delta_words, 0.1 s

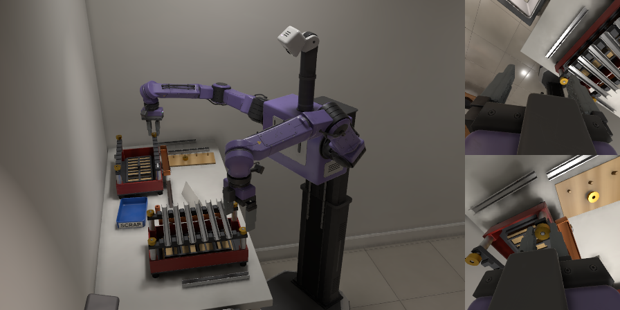R -380 939 2043, 0 100 0, 100 0 -6, 27. L 12 813 1159, 0 100 0, -59 0 81, 94. Base. Camera 1975, 0 46 89, 100 1 0

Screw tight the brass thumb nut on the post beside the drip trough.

R right 0 ccw 4 open 10 L right 0 B500500500
